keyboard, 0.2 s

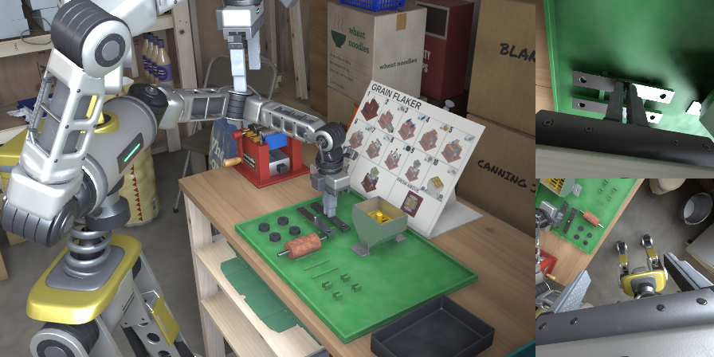R -50 311 968, 0 100 0, -18 0 -98, 110. L 123 779 1252, 0 100 0, 50 0 -87, 7. Base. Camera 817, -2 48 88, 100 5 0

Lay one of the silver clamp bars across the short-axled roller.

L> r3 x7
